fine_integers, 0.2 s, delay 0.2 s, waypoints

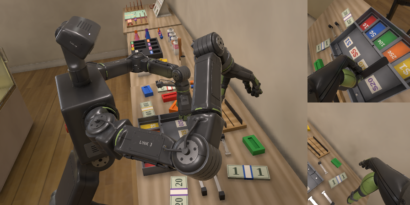R 458 -282 382, 0 0 -100, 100 0 0, 96, tips 15 -12 123, 21 106 124, 4 106 125, -13 107 122, -28 104 102. L 427 80 91, 11 42 -90, 23 87 44, 0, tips 15 -41 123, 24 -53 125, 6 -53 125, -10 -42 56, -22 -42 51. Base. Camera -1 -879 847, 25 81 -53, 92 -37 -12
45818,-28207,38216,-22207,-22184,1,9600,1494,-1203,12307,2112,10563,12425,395,10632,12533,-1255,10667,12163,-2815,10435,10223,42723,8005,9128,3898,29871,6890,0,1523,-4075,12316,2361,-5305,12543,607,-5301,12528,-988,-4218,5601,-2198,-4199,5072,0,0,0

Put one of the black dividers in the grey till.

45847,-28165,38215,-22216,-22194,0,9600,1492,-1200,12307,2112,10562,12425,393,10631,12533,-1256,10666,12164,-2816,10434,10224,42870,8008,8485,4188,29975,6699,0,2224,-8070,9664,1791,-2904,11263,417,-3014,11066,-1000,-4200,5628,-2145,-4160,5093,31,-37,-2
